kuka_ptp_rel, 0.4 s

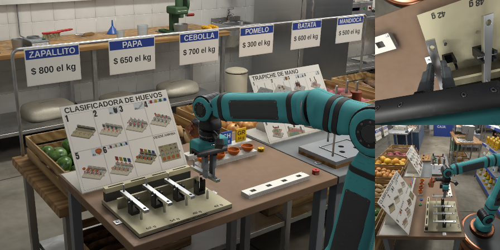R joints -18 -14 115 0 78 13, 492 141 88, 1 -1 -100, -9 100 -1, 15. Camera -842 872 767, 85 -42 -32, -44 -90 0

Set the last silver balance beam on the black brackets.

PTP_REL {A1 -1.99, A2 -0.14, A3 0.13, A4 -0.09, A5 0.19, A6 0.94}
GRIP(0.1)
